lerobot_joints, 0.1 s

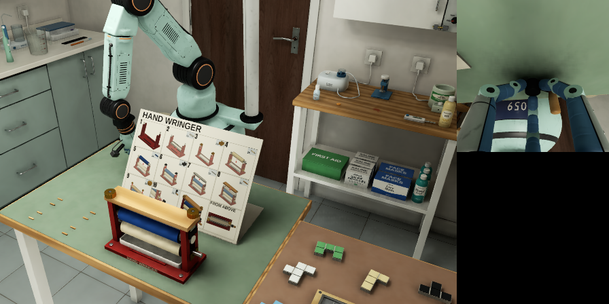R joints 16 28 136 -4 34 115, 208 -80 22, -41 5 -91, -56 -80 21, 24, tips 0 -21 146, 17 10 146, -17 10 146. Torso joints 301. Base. Camera 1246 833 816, -76 -41 -50, -48 88 1
{"j1.pos": 15.6, "j2.pos": 28.4, "j3.pos": 135.8, "j4.pos": -4.0, "j5.pos": 34.0, "j6.pos": 115.2, "grip.pos": 17, "thumb_x.pos": 0.0, "thumb_y.pos": -20.7, "thumb_z.pos": 146.2, "index_x.pos": 17.4, "index_y.pos": 9.8, "index_z.pos": 146.1, "middle_x.pos": -17.3, "middle_y.pos": 10.1, "middle_z.pos": 146.2, "t1.pos": 300.9, "forward.pos": 0.0, "left.pos": 0.0, "turn_left.pos": 0.0}

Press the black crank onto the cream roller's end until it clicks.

{"j1.pos": 15.6, "j2.pos": 28.3, "j3.pos": 135.8, "j4.pos": -4.0, "j5.pos": 34.0, "j6.pos": 115.1, "grip.pos": 5, "thumb_x.pos": 0.0, "thumb_y.pos": -6.7, "thumb_z.pos": 141.2, "index_x.pos": 2.4, "index_y.pos": 1.8, "index_z.pos": 139.1, "middle_x.pos": -3.3, "middle_y.pos": 2.1, "middle_z.pos": 139.2, "t1.pos": 300.9, "forward.pos": -0.1, "left.pos": 0.0, "turn_left.pos": 0.0}
